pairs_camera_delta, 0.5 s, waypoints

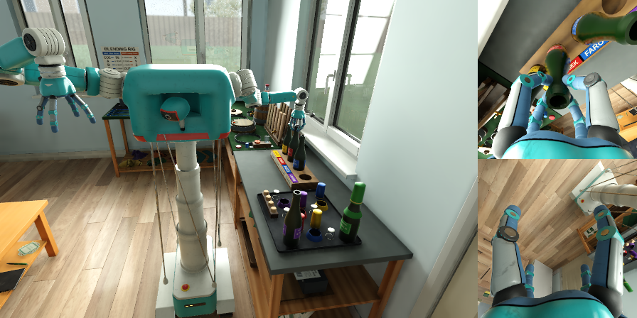R -514 -115 772, -2 90 44, 99 -5 14, 126, tips 0 -73 123, 72 0 123, 0 72 123, -72 0 123. L 358 -185 1605, -2 90 44, 17 43 -89, 23, tips 0 19 121, 18 0 121, 0 -17 121, -18 0 121. Base. Camera 793, 2 -90 -44

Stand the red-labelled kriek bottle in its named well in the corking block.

R: position x=+0 y=+0 z=+0 thumb thumb_x=+0 thumb_y=+0 thumb_z=+0 index index_x=+0 index_y=+0 index_z=+0 middle middle_x=+0 middle_y=+0 middle_z=+0 ring ring_x=+0 ring_y=+0 ring_z=+0 | L: position x=-1 y=+6 z=+3 rotation rx=+0.0 ry=+0.0 rz=-0.1 grip=-15 thumb thumb_x=+0 thumb_y=-19 thumb_z=-11 index index_x=-29 index_y=+0 index_z=-19 middle middle_x=+0 middle_y=+28 middle_z=-19 ring ring_x=+29 ring_y=+0 ring_z=-20 | base forward=+0 left=+0 turn_left=+0.0
